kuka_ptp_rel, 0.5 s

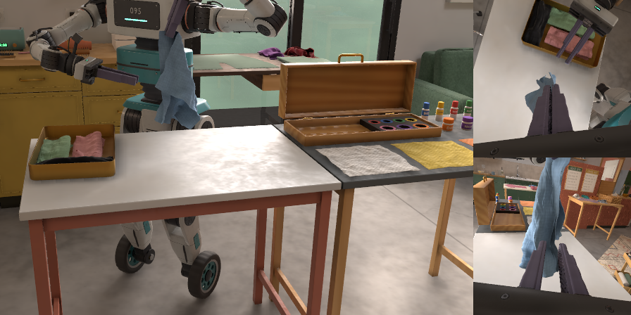R joints 69 10 -76 68 -38 60 -81, 418 194 249, -41 89 -20, 91 42 0, 21. L joints 97 72 -49 115 116 -109 30, 363 293 396, 23 -28 -93, -40 -90 17, 2. Torso joints 386. Base. Camera 1747 1252 618, -83 -43 -35, -47 88 3

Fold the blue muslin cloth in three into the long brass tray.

R: PTP_REL {A1 0.93, A2 -6.91, A3 0.22, A4 -9.17, A5 0.31, A6 4.26, A7 -2.33}
R: GRIP(17.9)
L: PTP_REL {A1 0.04, A2 0.04, A3 0.04, A4 0.02, A5 0.07, A6 -0.05, A7 0.02}
L: GRIP(1.0)
